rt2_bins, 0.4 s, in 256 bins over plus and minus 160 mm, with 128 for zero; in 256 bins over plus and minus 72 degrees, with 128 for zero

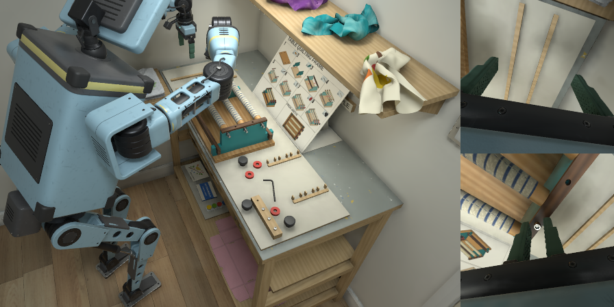R 620 -6 151, -1 0 -100, -45 89 1, 20. L 624 216 171, 0 0 -100, 29 96 0, 110. Base. Camera -256 -940 992, 50 49 -71, 72 -69 3

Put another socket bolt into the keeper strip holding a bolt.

0 115 104 143 128 128 124 209 128 128 128 128 128 128 1 128 128 128
